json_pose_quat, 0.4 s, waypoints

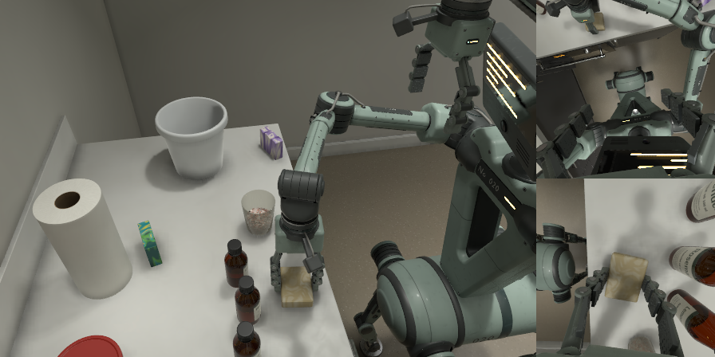R 572 90 29, 1 9 -100, 99 -15 0, 61. L 333 4 347, 0 0 -100, 0 -100 0, 116. Camera 692 518 710, -11 -73 -67, -99 16 -1
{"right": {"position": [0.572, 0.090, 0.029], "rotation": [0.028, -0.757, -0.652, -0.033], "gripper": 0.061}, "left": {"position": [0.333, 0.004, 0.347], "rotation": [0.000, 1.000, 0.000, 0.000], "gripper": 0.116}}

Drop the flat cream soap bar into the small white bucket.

{"right": {"position": [0.586, 0.049, 0.180], "rotation": [-0.018, -0.853, -0.517, -0.069], "gripper": 0.049}}
